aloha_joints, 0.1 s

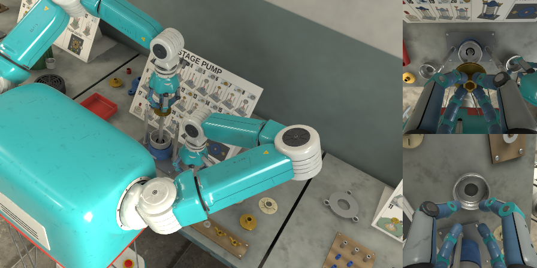R joints 106 64 -100 137 95 -65 -31, 313 -191 80, -1 1 -100, -52 86 1, 38, tips 0 -26 123, 26 0 124, 0 26 123, -25 0 123. L joints 127 27 -90 92 -54 78 40, 361 -38 230, 0 0 -100, 71 -70 0, 14, tips 0 14 122, 14 0 122, 0 -14 122, -14 0 122. Torso joints 365. Base. Camera -299 -506 1004, 61 30 -74, 56 -82 13
[2.225, 0.480, -1.563, 1.608, -0.948, 1.363, 0.694, 0.11, 0.000, 0.014, 0.122, 0.014, 0.000, 0.122, 0.000, -0.014, 0.122, -0.014, 0.000, 0.122, 1.844, 1.117, -1.749, 2.396, 1.666, -1.143, -0.538, 0.30, 0.000, -0.026, 0.123, 0.026, 0.000, 0.124, 0.000, 0.026, 0.123, -0.025, 0.000, 0.123, 0.365, 0.000, 0.000, 0.000]

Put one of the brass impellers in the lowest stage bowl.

[2.219, 0.472, -1.568, 1.605, -0.947, 1.362, 0.702, 0.00, 0.000, 0.009, 0.120, 0.008, 0.000, 0.120, 0.000, -0.007, 0.119, -0.008, 0.000, 0.119, 1.845, 1.117, -1.748, 2.394, 1.668, -1.144, -0.540, 0.30, 0.000, -0.026, 0.123, 0.026, 0.000, 0.123, 0.000, 0.026, 0.123, -0.026, 0.000, 0.123, 0.365, 0.000, 0.000, 0.000]
